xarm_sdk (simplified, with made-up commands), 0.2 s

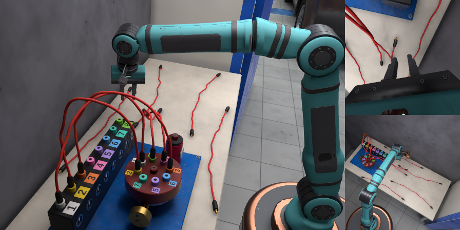R 808 -85 136, 4 -16 -99, 97 25 0, 27. Base. Camera 600 834 704, 4 -83 -56, -99 -10 7
arm.set_servo_cartesian([808.2, -84.9, 136.2, 179.8, 9.3, 104.4])
arm.set_gripper_position(207)
base.move(0.0, 0.0, 0.0)

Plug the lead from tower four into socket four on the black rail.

arm.set_servo_cartesian([785.2, -140.6, 109.5, 180.0, 20.1, 104.4])
base.move(-0.1, -0.1, 0.0)
